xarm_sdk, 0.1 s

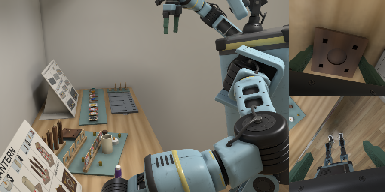R 417 -114 490, 0 0 -100, 0 -100 0, 110. L 164 742 17, 1 -1 -100, 79 61 0, 95. Base. Camera -72 1078 578, 44 -84 -31, -88 -47 1
right.set_servo_cartesian([417.1, -113.6, 490.5, -180.0, -0.1, -0.1])
right.set_gripper_position(850)
left.set_servo_cartesian([163.6, 741.6, 17.0, 179.8, 0.7, 127.9])
left.set_gripper_position(734)
base.move(0.0, 0.0, 0.0)

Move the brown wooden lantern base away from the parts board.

right.set_servo_cartesian([417.2, -113.2, 490.6, -180.0, -0.2, 0.0])
left.set_servo_cartesian([162.6, 741.7, 32.0, 179.8, 0.6, 128.0])
left.set_gripper_position(657)
base.move(0.0, -0.1, 0.0)
